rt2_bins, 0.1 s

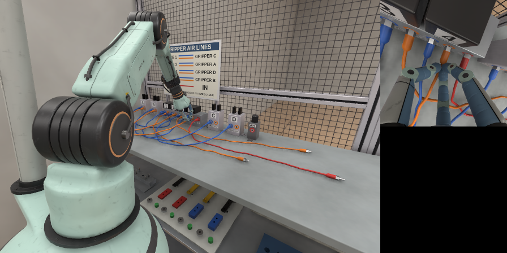R 615 289 58, 41 -8 -91, -12 -99 4, 0, tips 0 -14 147, 6 1 149, -3 1 148. Base. Camera -149 -323 366, 74 58 -34, 61 -79 -2

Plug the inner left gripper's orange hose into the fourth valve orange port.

0 129 128 128 128 128 128 179 128 128 128 128 128 128 128 128 128 128 128 128
